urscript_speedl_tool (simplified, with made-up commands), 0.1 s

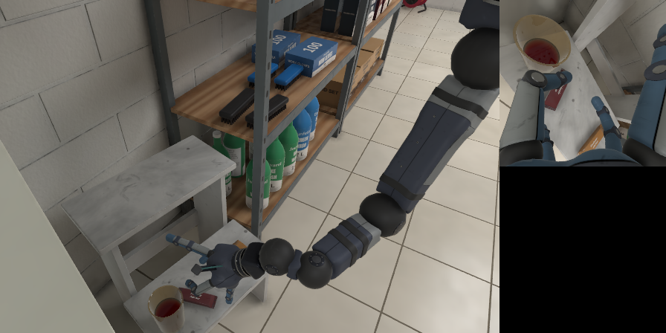R -118 723 441, -71 65 26, 37 3 93, 50, tips 0 -33 146, 115 0 129, 0 33 147, -113 0 130. Base. Camera 1087, 1 66 75, 100 -1 0

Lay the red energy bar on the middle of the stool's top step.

speedl(in_tool([-0.185, -0.040, -0.006, -0.08, -0.20, -0.04]), a=5)
rq_move(169)
set_thumb([0.000, 0.000, 0.000])
set_index([0.000, 0.000, 0.000])
set_middle([0.000, 0.000, 0.000])
set_ring([0.000, 0.000, 0.000])
set_base([0.000, 0.000, 0.00])
